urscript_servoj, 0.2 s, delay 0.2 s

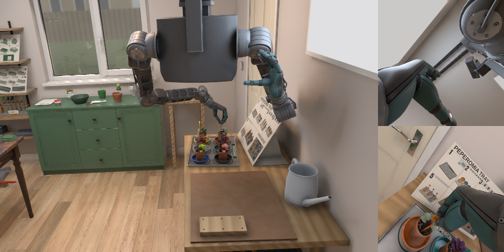R joints -32 13 -122 77 -65 -54 41, -401 75 1045, 9 11 -99, -17 98 10, 0, tips 15 40 123, 21 53 125, 7 53 126, -12 47 122. L joints -48 16 16 138 -2 71 77, 235 227 1481, 34 -84 42, -1 -45 -89, 96, tips 15 12 123, 21 -106 124, 4 -106 125, -13 -107 122. Torso joints 676. Base. Camera 1347 162 1688, -92 -15 -36, -14 99 -4
servoj([-0.5521, 0.2341, -2.1302, 1.3395, -1.1379, -0.9371, 0.7233]) # right
rq_move(255) # right
set_thumb([0.015, 0.040, 0.123]) # right
set_index([0.021, 0.053, 0.125]) # right
set_middle([0.007, 0.053, 0.126]) # right
set_ring([-0.012, 0.047, 0.122]) # right
servoj([-0.8442, 0.2776, 0.2802, 2.4125, -0.0341, 1.2464, 1.3479]) # left
rq_move(0) # left
set_thumb([0.015, 0.012, 0.123]) # left
set_index([0.021, -0.106, 0.124]) # left
set_middle([0.004, -0.106, 0.125]) # left
set_ring([-0.013, -0.107, 0.122]) # left
set_torso([0.676])
set_base([0.000, 0.000, 0.0000])

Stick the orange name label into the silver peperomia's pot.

servoj([-0.5507, 0.2415, -2.1324, 1.3311, -1.1511, -0.9333, 0.7414]) # right
set_thumb([0.016, 0.044, 0.122]) # right
set_index([0.021, 0.050, 0.124]) # right
set_middle([0.007, 0.051, 0.125]) # right
set_base([0.000, 0.000, 0.0002])
